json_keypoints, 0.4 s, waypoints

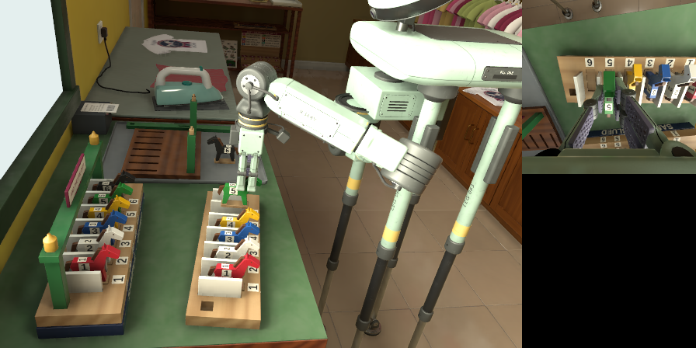R 560 182 993, 0 0 -100, 19 98 0, 14. Base. Camera 756 1028 1524, -23 -83 -50, -97 20 10
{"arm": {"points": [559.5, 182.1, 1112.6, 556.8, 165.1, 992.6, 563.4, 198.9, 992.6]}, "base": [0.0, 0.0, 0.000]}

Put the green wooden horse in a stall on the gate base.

{"arm": {"points": [558.8, 182.8, 1083.1, 556.8, 169.7, 963.1, 561.9, 195.8, 963.1]}, "base": [-0.1, 0.0, 0.000]}
